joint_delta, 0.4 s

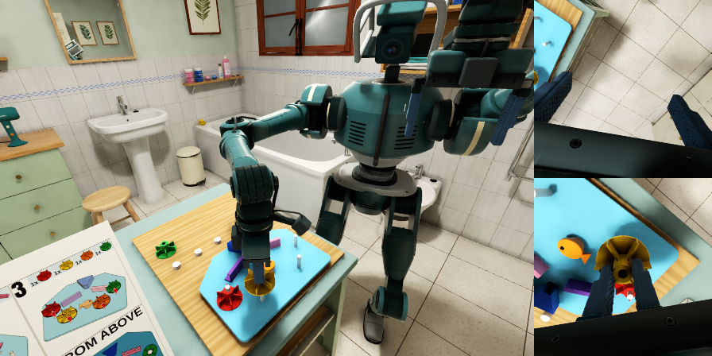R joints 89 27 -85 67 -93 94 -77, 577 -174 115, 0 -1 -100, 89 46 0, 21. L joints 144 26 -112 88 -43 97 -124, 403 109 383, 0 0 -100, 0 100 0, 110. Torso joints 335. Base. Camera 885 11 527, -78 -40 -48, -43 90 -5

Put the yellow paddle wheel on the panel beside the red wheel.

R492493497494495489499479 B500500500
